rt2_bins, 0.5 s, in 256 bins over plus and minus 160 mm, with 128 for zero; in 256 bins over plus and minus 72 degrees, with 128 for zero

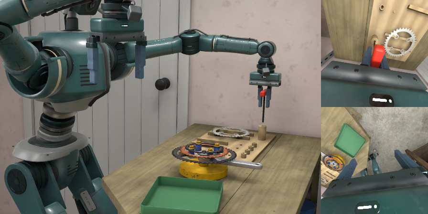R 436 -400 1206, 0 1 -100, -39 -92 0, 110. L 559 485 1003, 0 0 -100, -100 0 0, 18. Base. Camera 945 -1261 1339, -42 89 -20, 90 43 1

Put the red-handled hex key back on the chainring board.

0 128 128 128 128 128 128 0 128 127 118 129 128 128 255 128 128 128
